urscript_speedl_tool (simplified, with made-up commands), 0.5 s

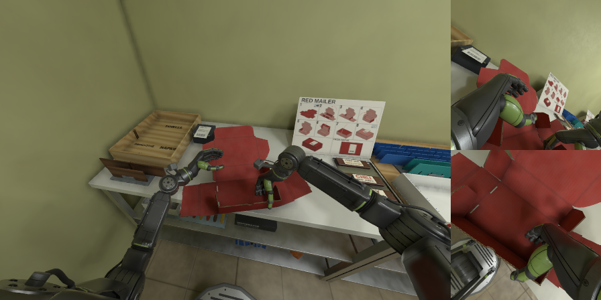R 152 541 325, -8 86 -50, -23 47 85, 84, tips 17 -5 124, 21 95 126, 5 92 125, -12 91 121, -28 95 107. L -20 445 449, 99 8 9, 7 20 -98, 54, tips 15 -13 124, 21 -81 125, 4 -81 125, -13 -82 122, -28 -84 109. Base. Camera 581, 0 66 75, 100 0 0

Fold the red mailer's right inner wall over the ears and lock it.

right: speedl(in_tool([0.000, 0.000, 0.000, 0.00, 0.00, 0.00]), a=5)
right: rq_move(32)
right: set_thumb([0.000, 0.000, 0.000])
right: set_index([0.000, 0.000, 0.000])
right: set_middle([0.000, 0.000, 0.000])
right: set_ring([0.000, 0.000, 0.000])
right: set_little([0.000, 0.000, 0.000])
left: speedl(in_tool([-0.027, 0.002, 0.004, 0.00, 0.00, 0.00]), a=5)
left: rq_move(113)
left: set_thumb([0.000, 0.000, 0.000])
left: set_index([0.000, 0.000, 0.000])
left: set_middle([0.000, 0.000, 0.000])
left: set_ring([0.000, 0.000, 0.000])
left: set_little([0.000, 0.000, 0.000])
set_base([0.000, 0.000, 0.000])
